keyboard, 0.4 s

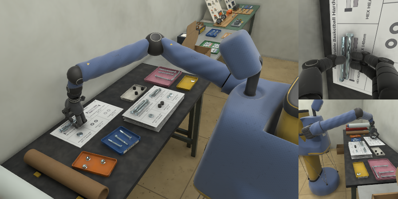R -454 869 1087, -24 96 13, 83 27 -48, 10, tips 0 -17 159, 15 16 160, -15 15 160. Base. Camera 881, -1 55 83, 100 2 0

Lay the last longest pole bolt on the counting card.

> d8 r29 w7 q2
